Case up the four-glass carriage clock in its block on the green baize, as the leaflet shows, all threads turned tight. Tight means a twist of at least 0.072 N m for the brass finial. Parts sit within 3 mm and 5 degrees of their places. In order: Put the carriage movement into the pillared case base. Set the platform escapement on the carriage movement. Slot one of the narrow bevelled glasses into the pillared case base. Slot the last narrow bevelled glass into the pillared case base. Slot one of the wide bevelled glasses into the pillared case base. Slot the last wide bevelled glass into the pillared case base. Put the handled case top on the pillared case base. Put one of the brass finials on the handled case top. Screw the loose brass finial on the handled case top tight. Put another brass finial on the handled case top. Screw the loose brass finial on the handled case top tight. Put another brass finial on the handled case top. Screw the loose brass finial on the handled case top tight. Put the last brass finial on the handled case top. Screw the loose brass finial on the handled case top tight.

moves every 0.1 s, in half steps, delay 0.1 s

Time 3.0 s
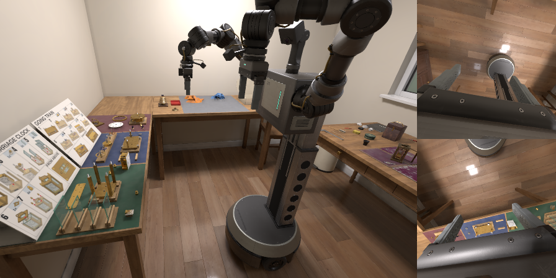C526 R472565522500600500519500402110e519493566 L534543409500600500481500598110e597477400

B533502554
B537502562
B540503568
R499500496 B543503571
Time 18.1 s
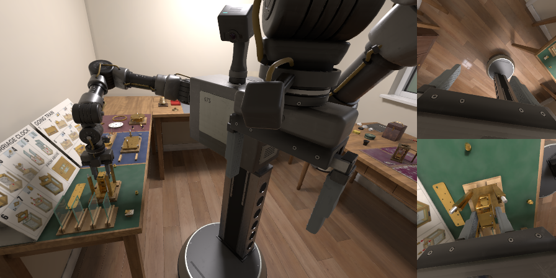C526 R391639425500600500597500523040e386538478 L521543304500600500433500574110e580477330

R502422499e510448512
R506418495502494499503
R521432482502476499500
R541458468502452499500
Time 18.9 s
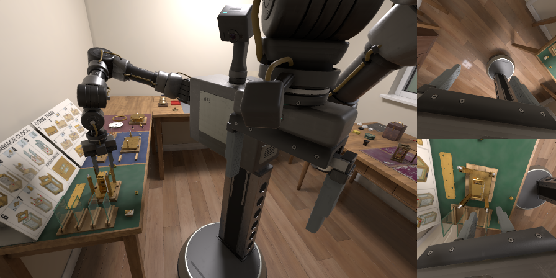C526 R402621416500600500577500564043e390525470 L521543304500600500433500574110e580477330

R582558436500404500500e520528394
R574572442499412498500
R561584451499424498500
R550584460499438498500
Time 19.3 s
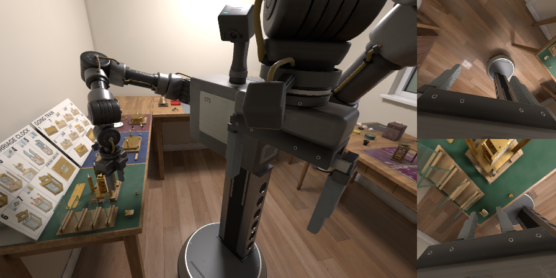C526 R420633402500600501514499599043e395533445 L522543304500600500433500574110e580477330

R539576469500452500500
R532564476500462500500
R521544485498476501500
R511528491498488501500
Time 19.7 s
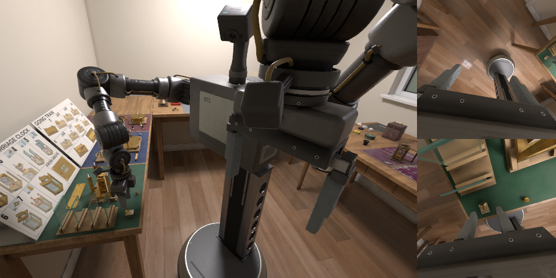C526 R427646396500600501484499599043e398541436 L521543304500600500433500574110e580477330

R503514497
hold
R500500500499500498500
hold
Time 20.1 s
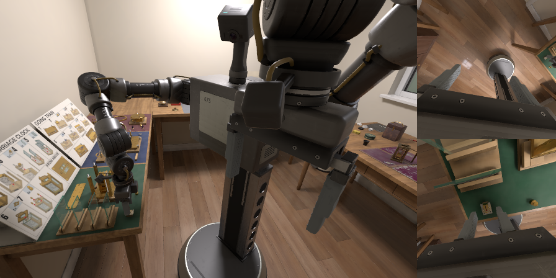C526 R428650395500600501479499598043e398544433 L521543304500600500433500574110e580477330

hold
R500514500e503504495
R500528500498498501500
R498530501
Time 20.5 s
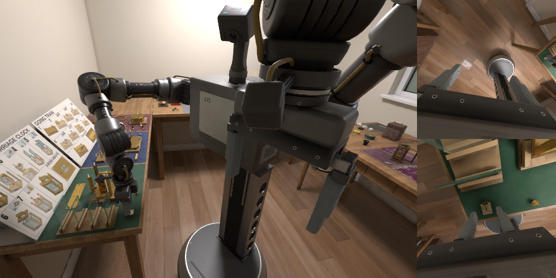C526 R428651395500600500479500598043e398545434 L521543304500600500433500574110e580477330

R500520500
R501512502
hold
hold
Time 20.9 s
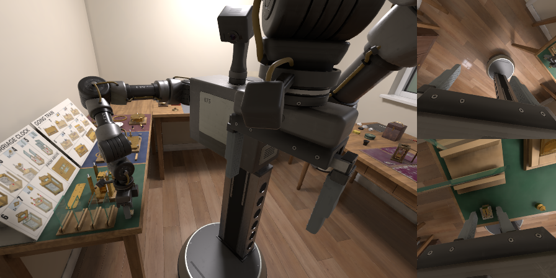C526 R428656395500600500478500597043e399548433 L521543304500600500433500574110e579477330

hold
R500500500500500500496
hold
hold
R500498500500500500496
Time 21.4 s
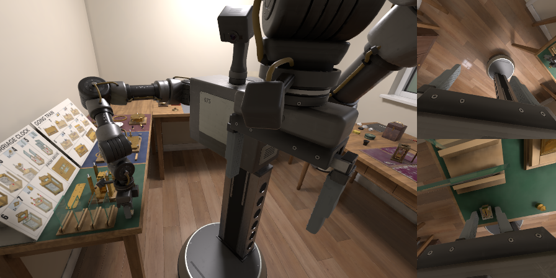C526 R428656395500600500478500597039e399548433 L521543304500600500433500574110e579477330

hold
R500500500500500500496
hold
R500500500500500500496
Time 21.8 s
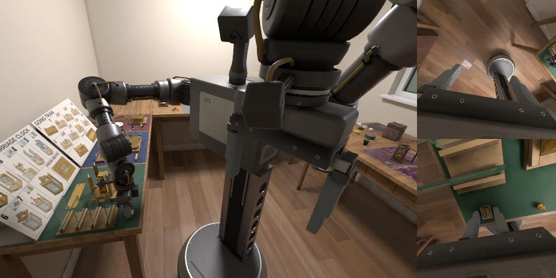C526 R428656395500600500478500597030e399548433 L521543304500600500433500574110e579477330

hold
R500498500500500500496
hold
R500500500500500500496
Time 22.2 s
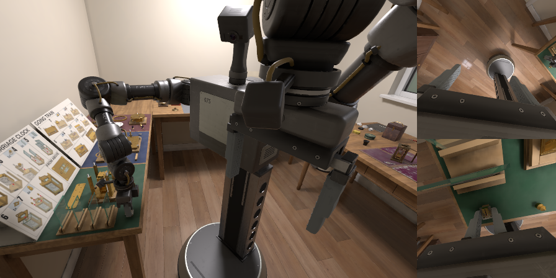C526 R428656395500600500478500597024e399548433 L521543304500600500433500574110e579477330

hold
R498500501500500500496
hold
R500500500500500500505
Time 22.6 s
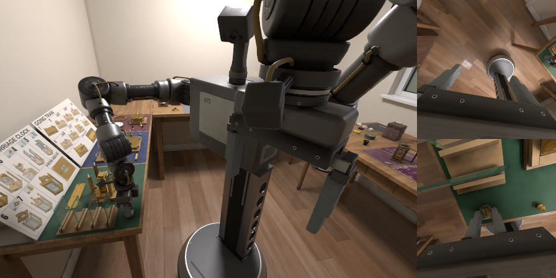C526 R428656395500600500478500597023e399548433 L521543304500600500433500574110e579477330

hold
hold
hold
R498478501
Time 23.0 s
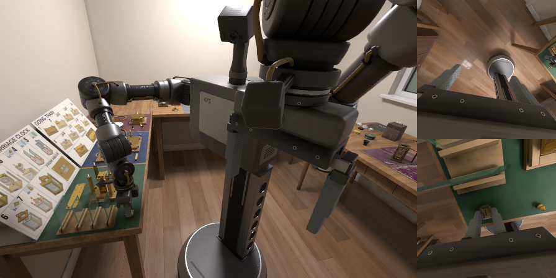C526 R428656395500600500478500597023e399548433 L521543304500600500433500574110e579477330

R495456504
R488434510
R480428520
R466416528
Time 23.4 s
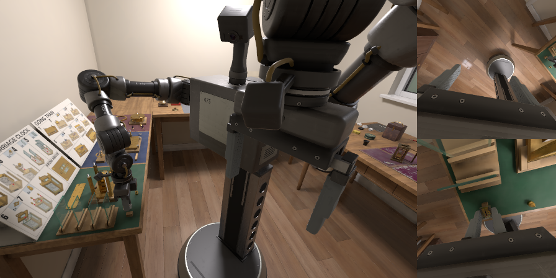C526 R426645397500600499478501597023e397540437 L522543304500600500433500574110e579477330

R457408533e488424560
R450404540e490420572
R445408544
R439424549
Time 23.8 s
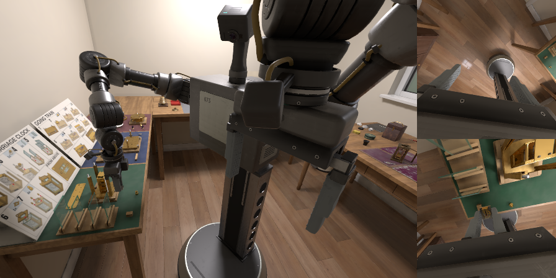C526 R417627404500600499478501597023e394525452 L521543304500600500433500574110e580477330

R429438555
R420466563
R418488564
R424500559e482522575
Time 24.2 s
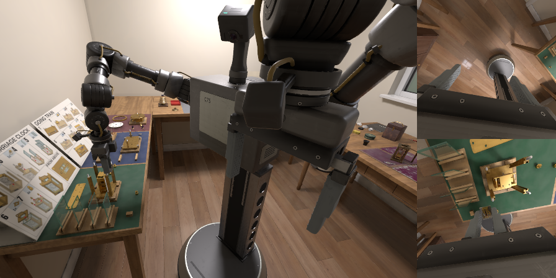C526 R404618414500600499478501597023e392521466 L522543304500600500433500574110e580477330

R438502550e486524561
R453512537
R468524524501500502500
R483536514
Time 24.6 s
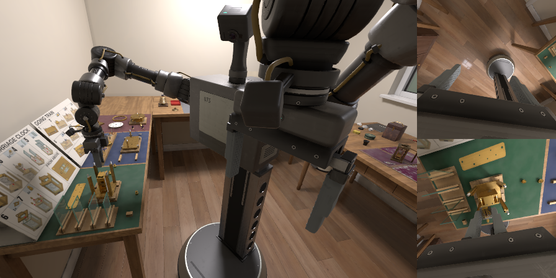C526 R392621424500600500478500598023e389526480 L521543304500600500433500574110e580477330

R494544505
R498540501
R500530500
R500514500
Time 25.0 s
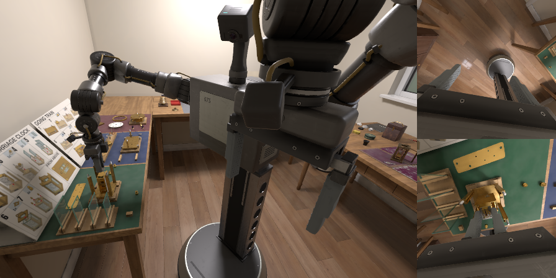C526 R391628425500600500478500597023e388530479 L521543304500600500433500574110e580477330

hold
hold
hold
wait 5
R500506500
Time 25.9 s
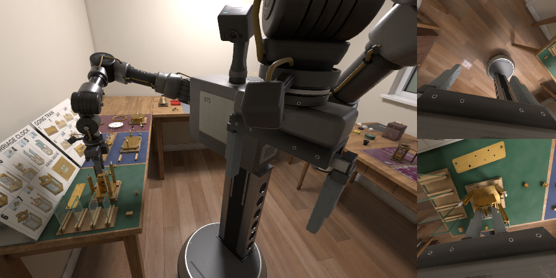C526 R391629425500600500478500597023e388531479 L521543304500600500433500574110e580477330

R500512500
R500512500
R500508500
hold
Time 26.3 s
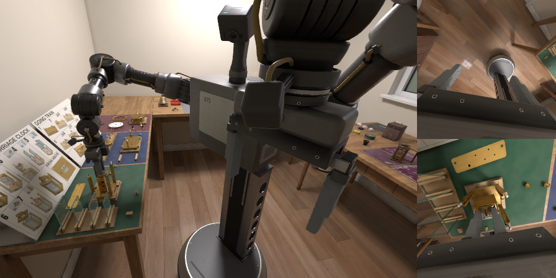C526 R391631425500600500478500597023e388532479 L521543304500600500433500574110e580477330

hold
hold
R500504500
R500508500500500503500
R503510500
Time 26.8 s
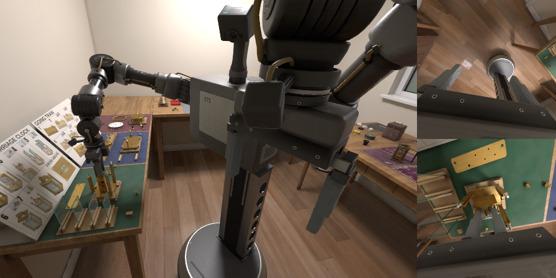C526 R391632425499600500478500597023e387533478 L521543304500600500433500574110e580477330

R503508500
hold
hold
R500502500500500500513
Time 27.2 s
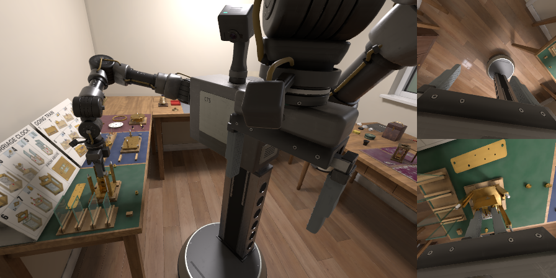C526 R391632425498600500478500597023e387533478 L522543304500600500433500574110e580477330

hold
hold
R500500500
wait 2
R500476500
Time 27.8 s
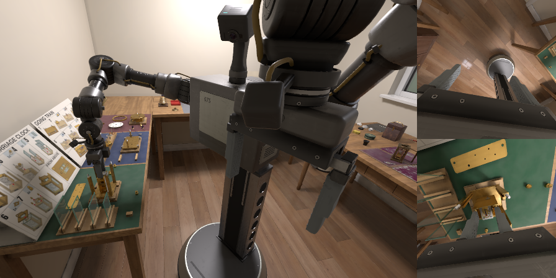C526 R391633425499600500478500597036e387533478 L521543304500600500433500574110e580477330

R500452500500500500510
R502434499500498500500
R506436492500490500500
R518456472502464499500
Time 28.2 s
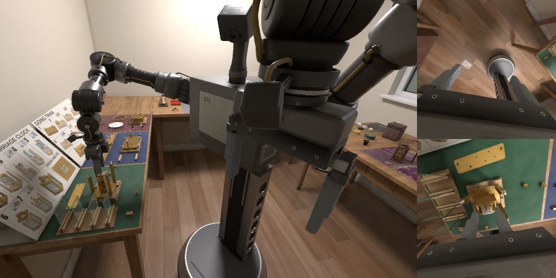C526 R391625425498600500477500597036e388529480 L521543304500600500433500574110e580477330

R530482451502434499500
R538498434502414499500
R542502425502404499500
R546506424502400499500e519488414
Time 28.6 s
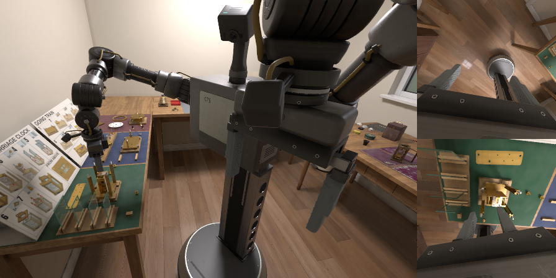C526 R397620415499600500436499577046e391525468 L521543304500600500433500574110e580477330

R547510426500400500500e523490415
R543520430500404500500e522500418
R538528434500410500500e522508424
R533530443499424498500
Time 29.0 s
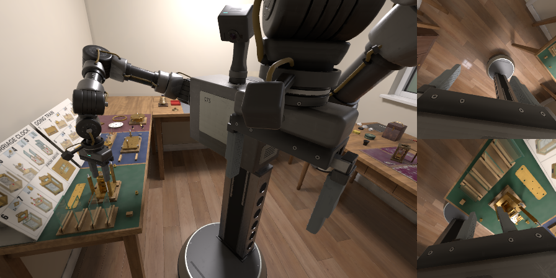C526 R405622402499600501404499528046e394524455 L522543304500600500433500574110e580477330

R528524455499440498500
R519516470499458498500
R511510482500474500500
R505506490500486500500
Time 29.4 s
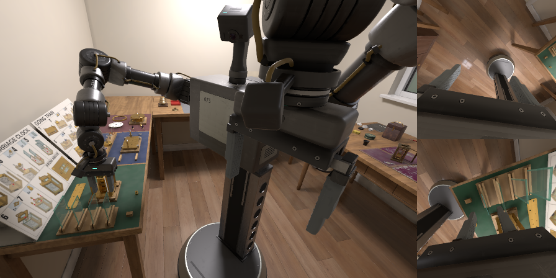C526 R410627392500600500401500484046e397526444 L521543304500600500433500574110e580477330

hold
R500500500
hold
hold
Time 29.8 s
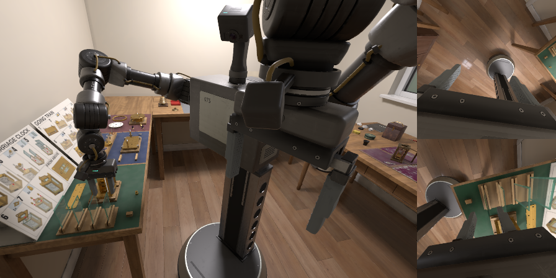C526 R411628391500600501402500478046e398526442 L521543304500600500433500574110e580477330

hold
R500514500498502501496
R500528500
R501538502
R500534500500500500496
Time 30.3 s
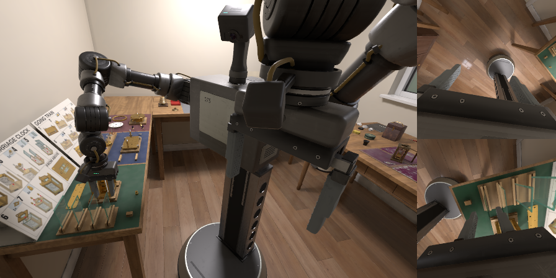C526 R411632391500600500402500479042e397529441 L521543304500600500433500574110e580477330

R500526500
R500516500500500500496
R501510502
R501504502500500500496
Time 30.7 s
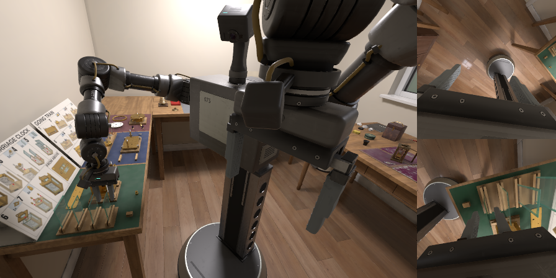C526 R411636391500600500402500479034e397532440 L521543304500600500433500574110e580477330

R500500500
hold
hold
R500500500500500500494
hold
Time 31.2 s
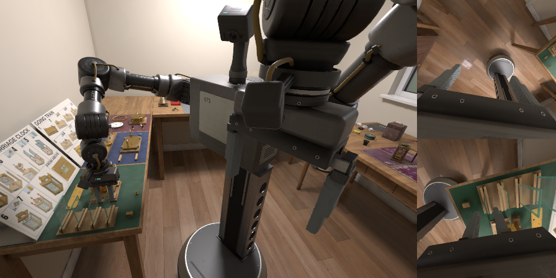C526 R411636391500600500402500479030e397532440 L521543304500600500433500574110e580477330

R500500500500500500494
hold
R500500500500500500494
hold
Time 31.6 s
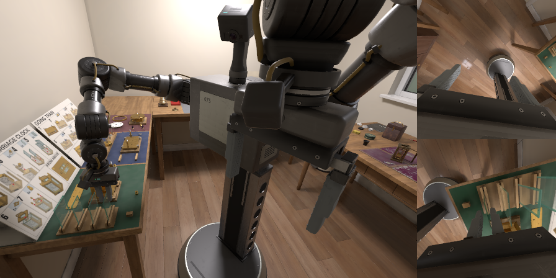C526 R411636391500600500402500479018e397533440 L521543304500600500433500574110e580477330

R500500500500500500496
hold
R501500502500500500497
hold
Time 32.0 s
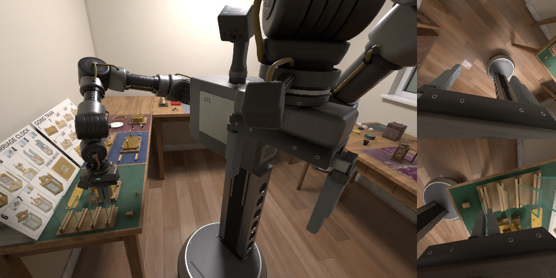C526 R411636391500600500402500479006e397533440 L521543304500600500433500574110e580477330

hold
hold
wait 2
R500478500
R498454501
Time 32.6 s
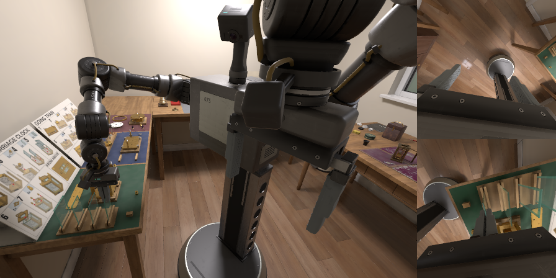C526 R411636391500600500402500479002e397533440 L521543304500600500433500574110e580477330

R497438503500506500500
R494434508500514500500e504450526
R489424515500528500500e503446534
R481412524500544500500e502444546
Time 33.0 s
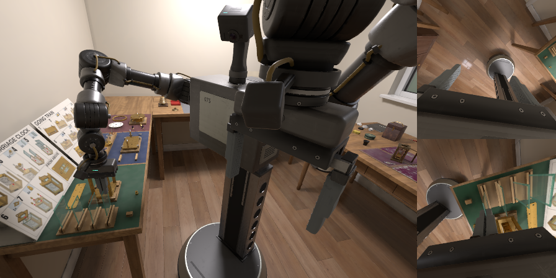C526 R411626392500600500401500483002e397525444 L521543304500600500433500574110e580477330

R476404531500560500500e501444557
R471404537502570499500
R468414543502580499500
R463430547502590499500
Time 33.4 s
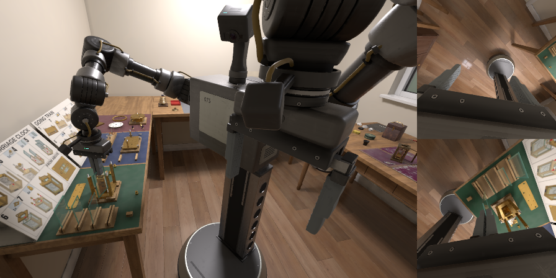C526 R406608397500600500402500520002e398514454 L521543304500600500433500574110e580477330

R460454549500594500500
R459472548500594500500
R465488545502586499500e496490542
R470496539502576499500e503484534
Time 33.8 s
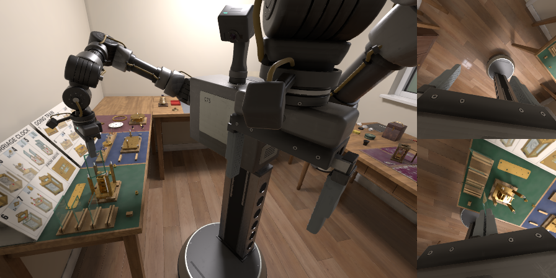C526 R398597408500600499439501579002e396511469 L521543304500600500433500574110e580477330

R476500531501562502500e502490527
R481504524501546502500e497504521
R487510516501530502500
R494516508500516500500
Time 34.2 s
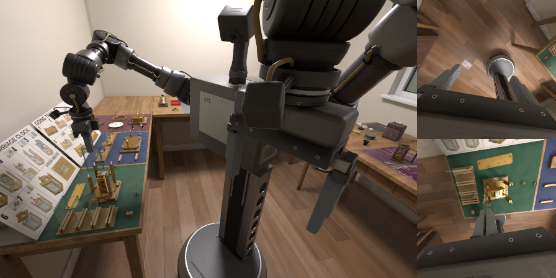C526 R394597413500600500471500596002e396510473 L522543304500600500433500574110e579477330

R498512504
hold
hold
hold
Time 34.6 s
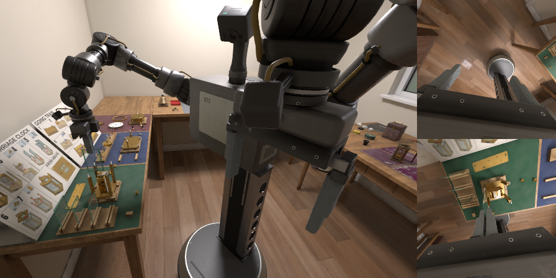C526 R393599415500600500478500598002e395512474 L521543304500600500433500574110e579477330

hold
hold
hold
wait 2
R503506500500500503500
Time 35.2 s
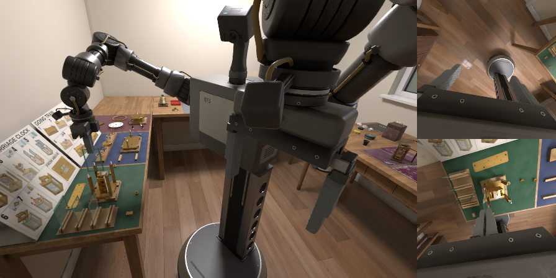C526 R393599415500600500478500598002e395512474 L521543304500600500433500574110e579477330

R503512500498500504500
R504514502498500504500
R504514502498500504500
R504512502500500506500
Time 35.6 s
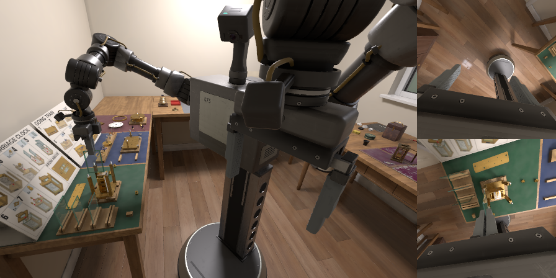C526 R394602415497600499478500598002e395513474 L521543304500600500433500574110e579477330

R503512500
R502510499500500503500
R500508500
hold
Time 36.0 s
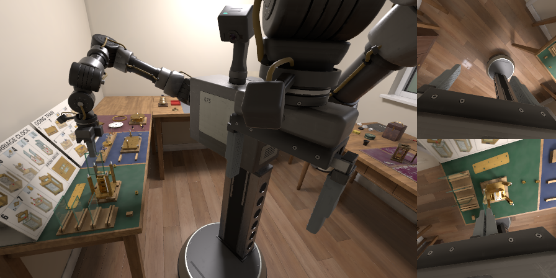C526 R394604415495600499478500598002e394514473 L521543304500600500433500574110e579477330

hold
hold
R501504502
R501506502
R500508500
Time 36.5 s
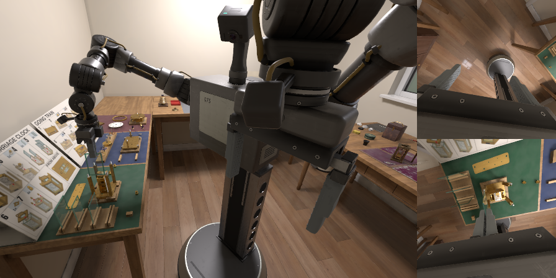C526 R394604415495600499478500598002e394514473 L521543304500600500433500574110e579477330

R500508500
hold
R503504500
hold
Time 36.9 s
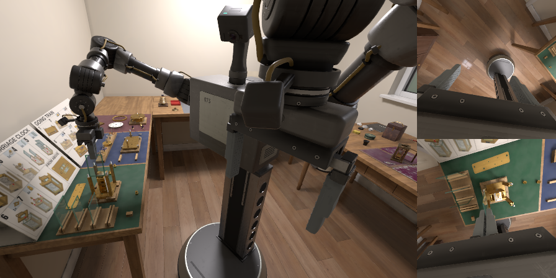C526 R394606415495600499478500598002e394515473 L521543304500600500433500574110e579477330

R503500500
R500500500500500497500
R497500500500500494500
R494504500501500492500
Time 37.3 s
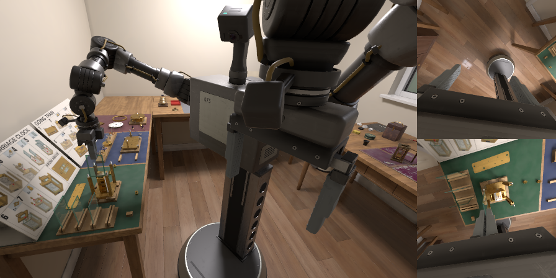C526 R394606415496600499478500598002e393516473 L521543304500600500433500574110e579477330

R494506500501500492500
R497506500
R497504500
R500504500
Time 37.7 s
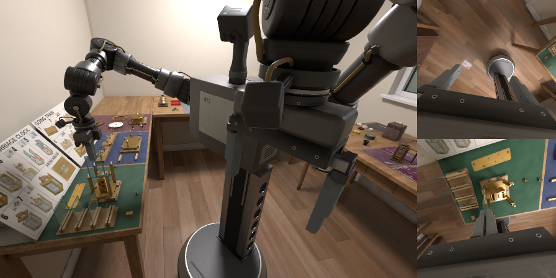C526 R393607415500600500478500598002e393517473 L521543304500600500433500574110e579477330

R500502500
hold
hold
R500518500
R500536500
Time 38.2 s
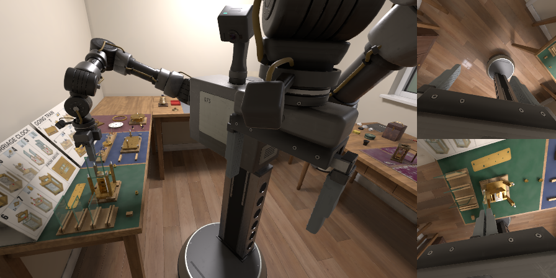C526 R393608415500600500478500598002e393517473 L521543304500600500433500574110e579477330

R500552500
R500556500e491528486
R500558500
R500558500
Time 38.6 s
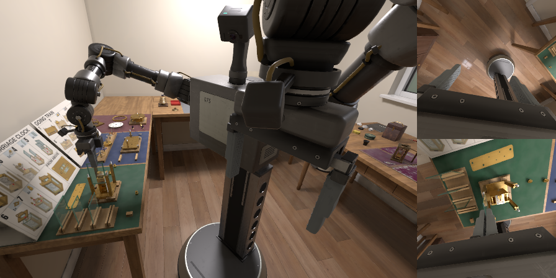C526 R393617415500600500478500598002e391522471 L521543304500600500433500574110e580477330

R500554500501500502500
R500546500
R500534500
R501526502
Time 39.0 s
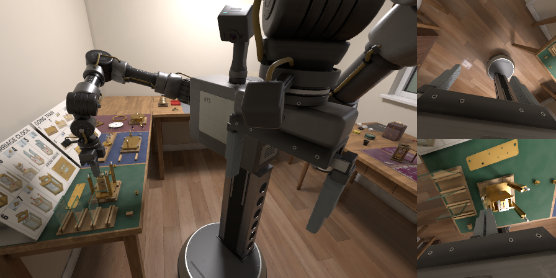C526 R393627415500600501478499598002e389529468 L521543304500600500433500574110e580477330

R500516500
R500514500
hold
hold
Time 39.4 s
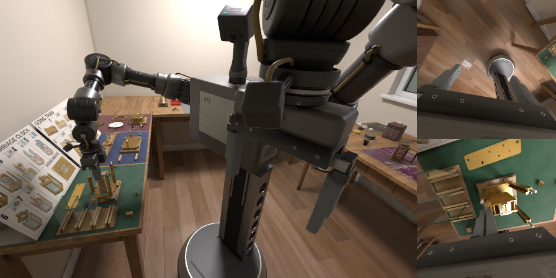C526 R393632415500600501478499598002e389532467 L521543304500600500433500574110e580477330

hold
R501502502500500500510
hold
hold
hold
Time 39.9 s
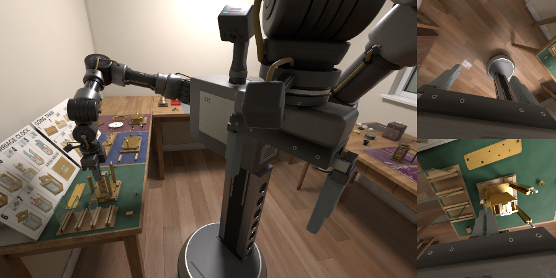C526 R393632415500600501478499598011e389532467 L521543304500600500433500574110e580477330

hold
R500498500
hold
hold
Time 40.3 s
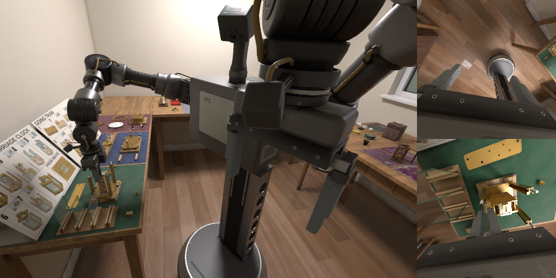C526 R393632415500600501478499598012e389532467 L521543304500600500433500574110e580477330

hold
R500478500
R499456498500498500534
R498442491500488500500
R497446484500474500500e513458494
